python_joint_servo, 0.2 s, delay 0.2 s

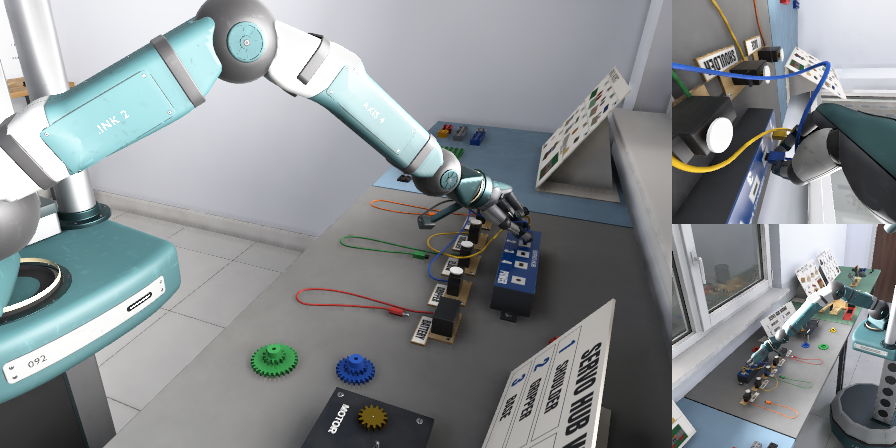R joints -54 54 76 -13 -53, 533 625 66, 71 16 -69, -7 99 16, 0, tips 11 39 124, 17 60 127, 7 45 63. Torso joints 492. Base. Camera 636 -205 452, -46 77 -44, 86 52 1
arm.servo_j([-0.945, 0.944, 1.331, -0.229, -0.919])
arm.gripper.move(0.000)
arm.move_thumb(0.011, 0.039, 0.124)
arm.move_index(0.017, 0.060, 0.127)
arm.move_middle(0.007, 0.045, 0.063)
torso.move(0.492)
base.move(0.000, 0.000, 0.000)

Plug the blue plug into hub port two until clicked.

arm.servo_j([-0.939, 0.961, 1.333, -0.233, -0.922])
arm.move_thumb(0.019, 0.065, 0.112)
arm.move_index(0.021, 0.027, 0.111)
